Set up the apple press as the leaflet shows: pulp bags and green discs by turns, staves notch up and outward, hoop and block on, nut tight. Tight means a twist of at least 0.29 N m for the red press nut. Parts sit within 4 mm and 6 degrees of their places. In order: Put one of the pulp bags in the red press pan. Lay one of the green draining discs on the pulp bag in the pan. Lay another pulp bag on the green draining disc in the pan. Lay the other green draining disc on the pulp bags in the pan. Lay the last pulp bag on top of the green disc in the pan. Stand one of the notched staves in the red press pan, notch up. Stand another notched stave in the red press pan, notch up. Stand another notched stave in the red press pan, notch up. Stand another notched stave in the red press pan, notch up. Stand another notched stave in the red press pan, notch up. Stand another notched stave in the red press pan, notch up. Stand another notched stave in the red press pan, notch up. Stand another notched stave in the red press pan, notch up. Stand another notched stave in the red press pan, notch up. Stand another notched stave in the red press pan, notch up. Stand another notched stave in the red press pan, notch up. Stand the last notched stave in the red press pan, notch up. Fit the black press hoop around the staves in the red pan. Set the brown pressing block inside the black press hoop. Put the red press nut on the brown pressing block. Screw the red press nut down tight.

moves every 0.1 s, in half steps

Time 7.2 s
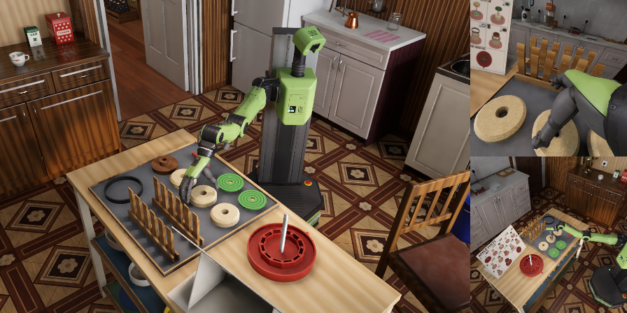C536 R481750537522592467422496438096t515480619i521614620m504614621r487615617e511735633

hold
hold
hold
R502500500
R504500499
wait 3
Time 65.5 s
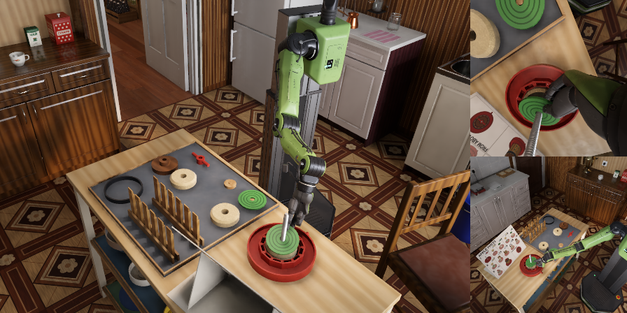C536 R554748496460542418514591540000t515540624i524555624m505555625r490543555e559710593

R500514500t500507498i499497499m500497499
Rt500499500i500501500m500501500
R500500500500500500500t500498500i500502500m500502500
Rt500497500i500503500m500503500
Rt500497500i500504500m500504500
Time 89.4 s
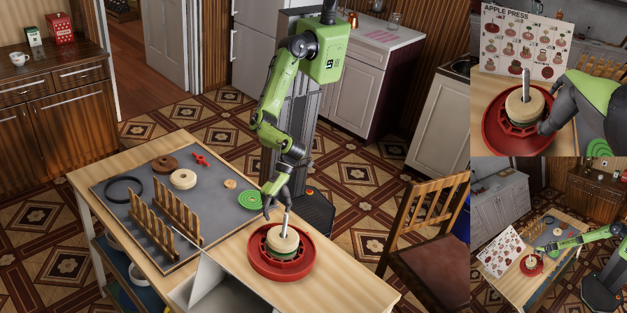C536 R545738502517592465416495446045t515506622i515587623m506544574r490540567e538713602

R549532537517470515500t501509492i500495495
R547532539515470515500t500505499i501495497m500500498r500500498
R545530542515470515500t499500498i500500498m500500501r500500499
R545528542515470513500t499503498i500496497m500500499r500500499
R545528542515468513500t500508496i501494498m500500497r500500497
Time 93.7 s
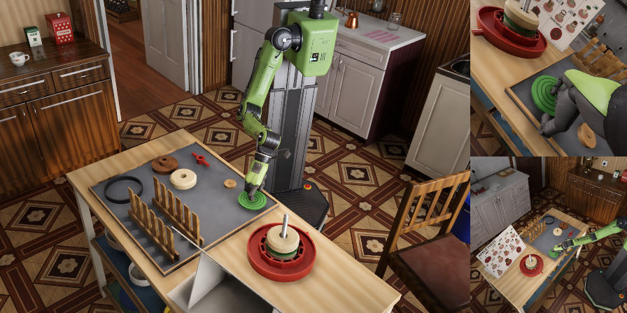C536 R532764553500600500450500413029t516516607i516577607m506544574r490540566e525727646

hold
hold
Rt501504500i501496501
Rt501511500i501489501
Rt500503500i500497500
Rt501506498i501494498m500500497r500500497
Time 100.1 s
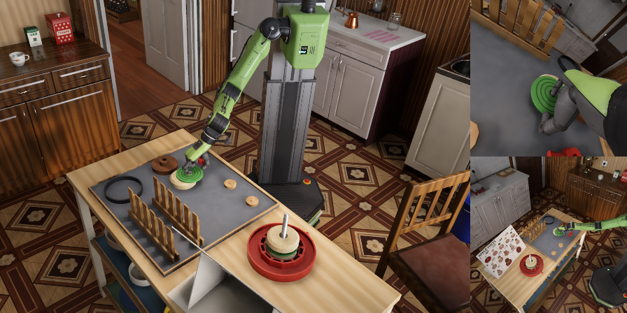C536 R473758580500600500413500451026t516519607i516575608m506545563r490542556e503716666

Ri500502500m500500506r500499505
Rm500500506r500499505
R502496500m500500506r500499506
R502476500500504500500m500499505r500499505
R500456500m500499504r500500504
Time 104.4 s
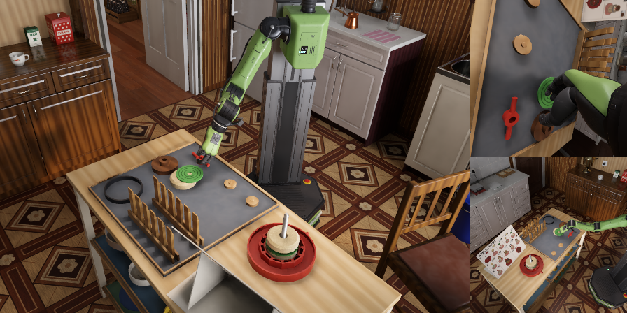C536 R477742589445573540493544410043t515519624i524579625m506576625r490540566e506714660

R505490503520468506500t500509500i500488500
R503492504520468506500t500502500i500495500m500494500
R503496504520470506500t500503500i500495500m500496500
R503500504520468506500t500502499i500498499m500498499
R504502501519468504500t500510498i499494499m500496498r500500499
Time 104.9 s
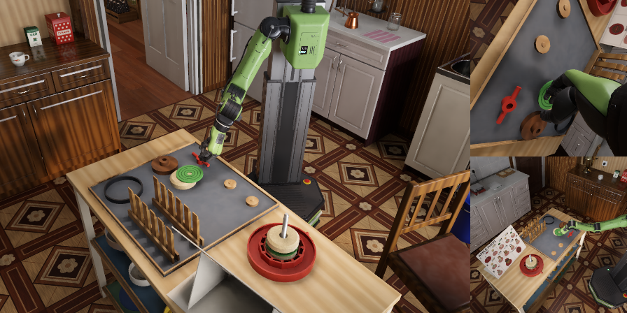C536 R478740589429563533517560422023t515528624i524566625m506565625r490540566e507714659

R504502499517468505500t500502500i500499500m500498500r500500501
R504500499517468505500t500507498i500496499m500496499r500500499
R504500499517468505500t500496501i501501501m500502501r500500501
R504502499519468504500
R504502499519466504500i500502501
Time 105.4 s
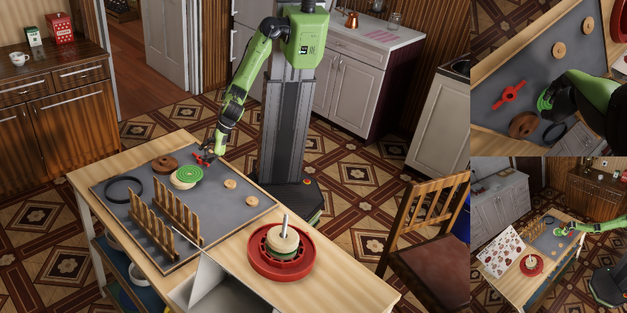C536 R478740589420555522533572438020t515530624i524565626m506564625r490540566e509715659

R504502499517466505500
R504502497517468505500
R505502497517468505500
R505502497517466505500
R505502497517466505500
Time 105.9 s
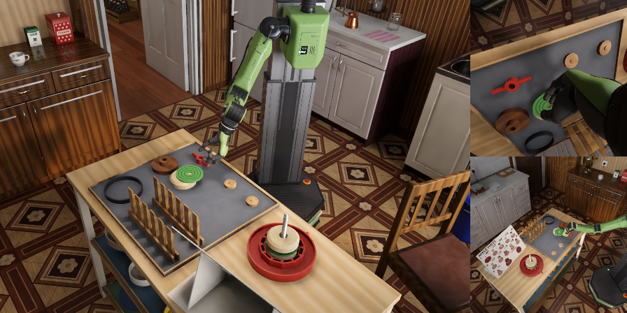C536 R479740587413549505544582463022t515528624i524565626m506565625r490540566e511716659

R505502495517468505500
R507502494517468505500
R507502494517466505500
R507502494517466505500
R509502494517466505500
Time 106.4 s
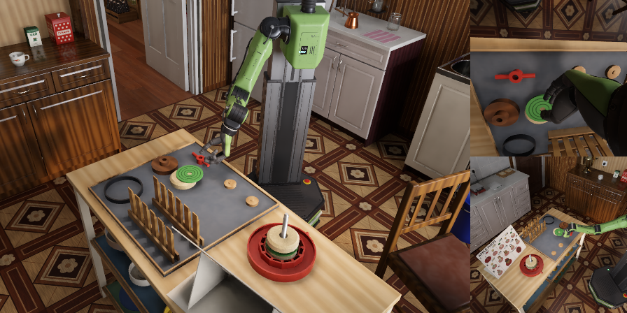C536 R481741585413546484548588494022t515528624i524565626m506565625r490540566e512716659

R509504494517466505500
R509514492515466503500
R507528492515468503500
R505546497511476502500
R502558500506484501500
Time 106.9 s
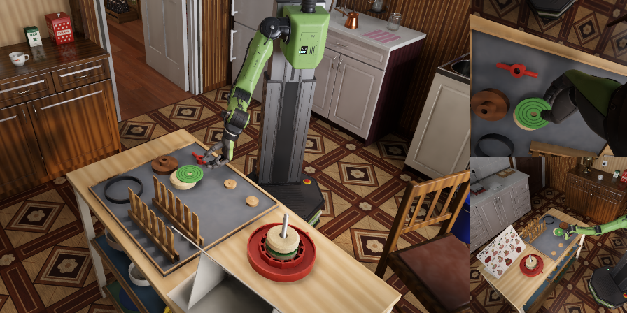C536 R483748583418547467544588517022t515528624i524565626m506565625r490540566e514718660

R500550502502492500500
R502532500500496500500
R502516500500498500500
R502504500
hold
hold
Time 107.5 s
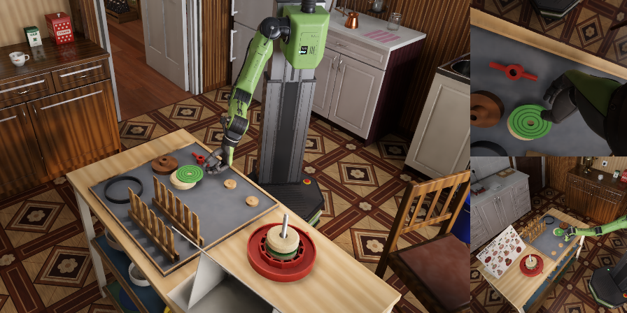C536 R483754583419548465544588519022t515528624i524565626m506565625r490540566e515720662

R484508493
R471514488500502502500
R466512485500504502500
R475504487500504500500
R486498493
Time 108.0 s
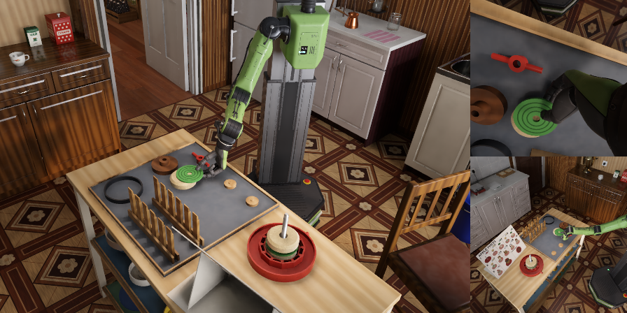C536 R476756580418547467544588518022t515528624i524565626m506565625r490540566e514717659

R496498499500502500500
hold
Rt500505500i500495500m500496500
Ri500494500m500495500
Rt500505500i500494500m500495500
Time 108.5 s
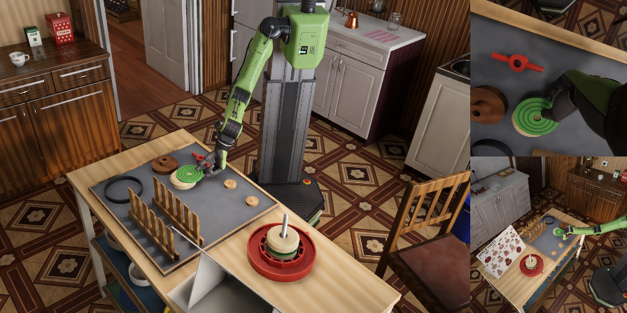C536 R476756580418547467544588518016t515532624i524562626m506562625r490540566e514717658

Rt500504500i500494500m500495500
Rt500504500i500494500m500495500
Rt500504500i500493499m500495500
Rt500504500i500493499m500495500
Rt499500500i500498500m500495500
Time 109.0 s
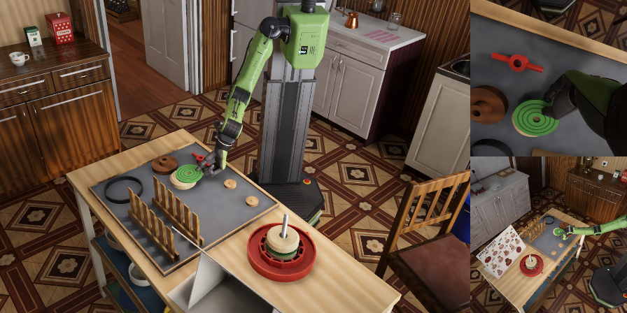C536 R476756580418547467544588518005t515535625i525554626m507555626r490540566e514717658

Rt500506498i499496499m500498499
Rt501518493i497492496m499494496r500500498
Rt503528489i496487494m499490494r500500497
Rt504529487i496486493m499488493
Ri497485494r500500497
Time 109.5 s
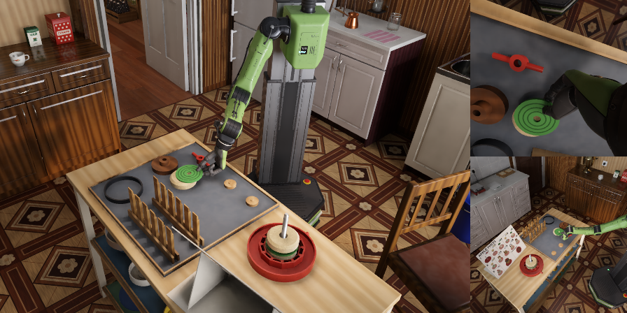C536 R476756580418547467544588517002t515538624i523554625m507554625r490540563e514717658

R502492500r500500497
R504482499500502500500m498487493
R506466499r500500497
R508456498500504500500
R506460499
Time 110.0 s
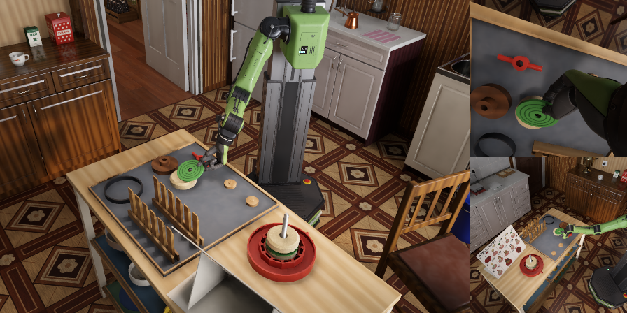C536 R477749580417547469544588516000t515537624i525552625m508554625r490541559e513716658

R504472499i495488494r500501497
R500486502
hold
Ri498487494m497489494r500501499
hold
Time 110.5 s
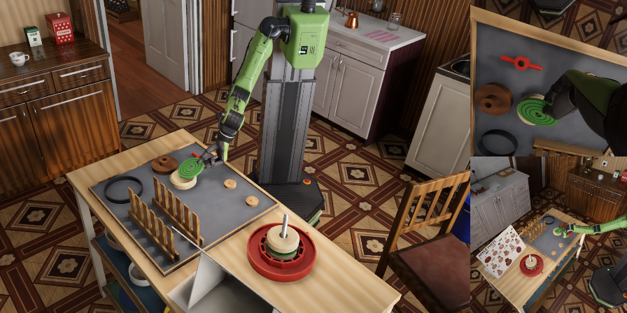C536 R477746580417547469544588516000t515537624i523552625m506553624r490542556e513715657

hold
R501480485500496500500
R502458471500490500500
R504436458500486500500m501490495r500501500
R505426454500482500500
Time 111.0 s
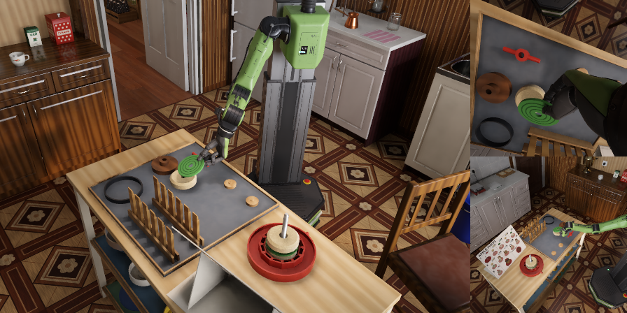C536 R478737573420547463543588520000t515537624i524552625m505553624r490543556e514711652

R502416451500480500500
R503414454500480500500
R502414459500480500500
R502418463500480500500
R502430471500482500500
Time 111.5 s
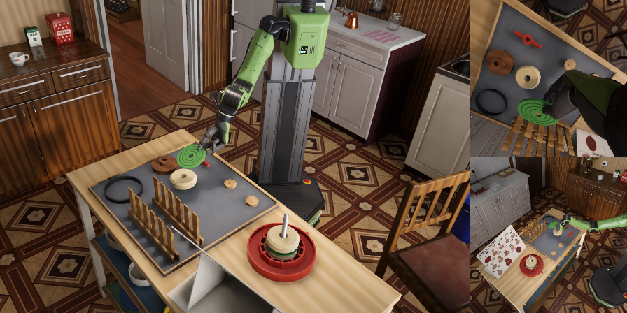C536 R479715561428548449539588527000t515537624i524552625m506553624r490543556e515699642

R502448479498486502500
R502472491
R500488498
R500498500
hold
hold
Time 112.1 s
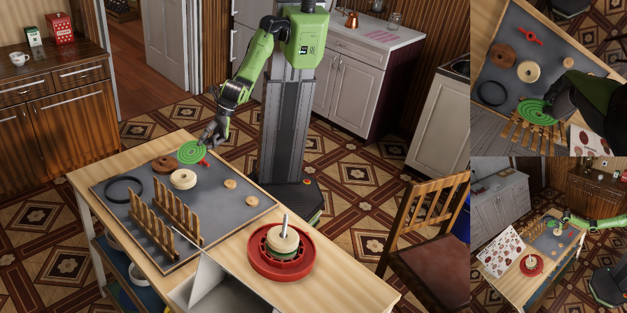C536 R479710559430547445537588529000t515537624i524552625m506553624r490543556e515695639

hold
B503500504
B514500517
R502500498502500500500 B528501535
R506504491502500500500 B542502553
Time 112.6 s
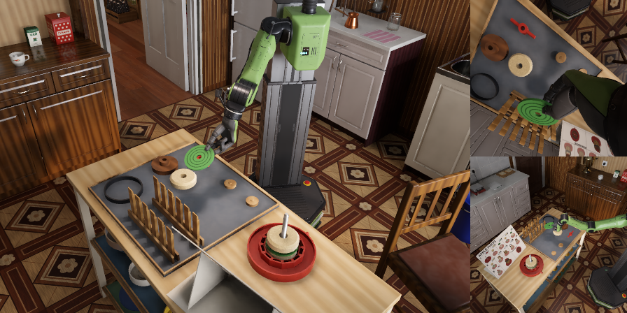C536 R487709551433547442536588530000t515537624i524552625m506553624r490543556e520694631

B551503565
R505504495 B556504570
B555504569
B551503563
B543503551
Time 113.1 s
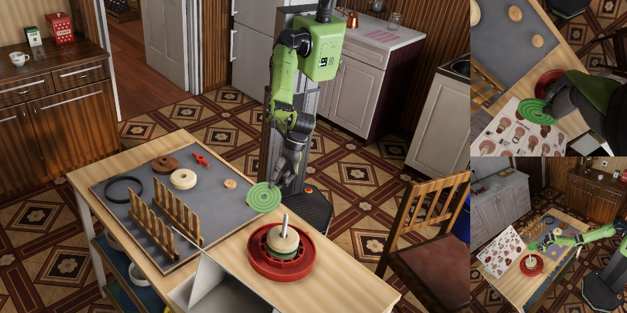C536 R539710505448547429528588538000t515537624i524552625m506553624r490543556e551694591

Rt503528487m499491495 B530502537
B514501517
R493494508
R490492510
hold
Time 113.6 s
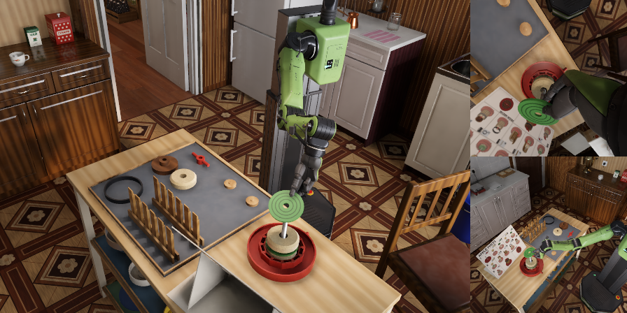C536 R554710495453547425525588540000t515537624i524552625m505553624r490543556e561695581

hold
hold
hold
hold
hold
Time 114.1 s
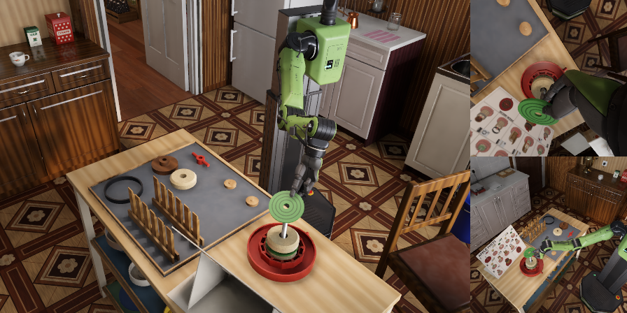C536 R554710495453547425525588540000t515537624i524552625m505553624r490543556e561695582

hold
B500500500
hold
hold
hold
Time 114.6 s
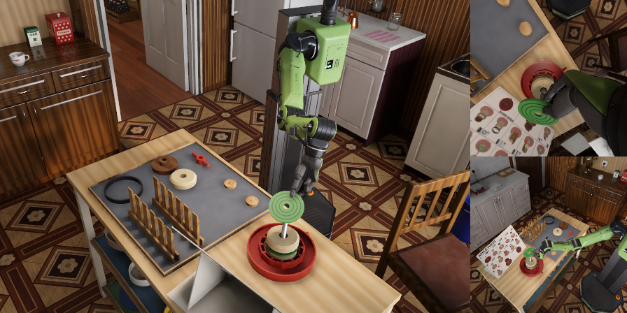C536 R554710495453547425525588540000t515537624i524552625m505553624r490543556e561695582

hold
R500512502495498503500
R501522506487496505500
R502528508483494506500
R501526506483492506500
